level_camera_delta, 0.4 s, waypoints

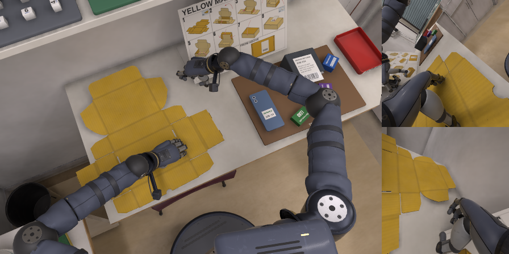R 10 1015 559, -4 100 1, -95 -4 30, 29, tips 16 16 107, 16 78 108, 6 43 74, -10 40 66, -21 39 60. L -75 1072 282, -8 97 21, -89 2 -45, 96, tips 15 14 122, 21 -106 124, 4 -107 125, -13 -107 122, -28 -104 102. Base. Camera 1945, 0 94 35, 100 0 0

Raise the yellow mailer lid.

R401494529498539495499t500500500i500500500m500500500r500500500l500500500 L498518499499499497494t513474505i500501501m500507502 B500500500
